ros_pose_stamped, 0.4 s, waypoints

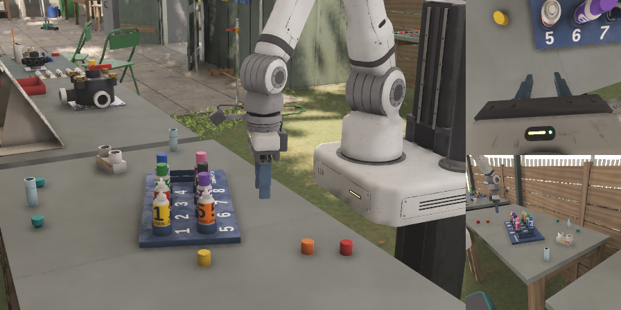R 418 165 952, 0 0 -100, -26 -96 0, 44. Base. Camera 857 1158 1383, -34 -89 -32, -93 36 -1
pose: {position: {x: 0.4180, y: 0.1654, z: 0.9517}, orientation: {x: 0.991, y: -0.133, z: -0.002, w: 0.002}}
gripper: {position: 0.0436}
base: {forward: 0.0000, left: 0.0000, turn_left: 0.000}

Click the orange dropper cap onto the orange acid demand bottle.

pose: {position: {x: 0.3598, y: 0.2493, z: 0.8887}, orientation: {x: 0.991, y: -0.133, z: -0.004, w: -0.001}}
base: {forward: 0.0001, left: 0.0000, turn_left: 0.000}
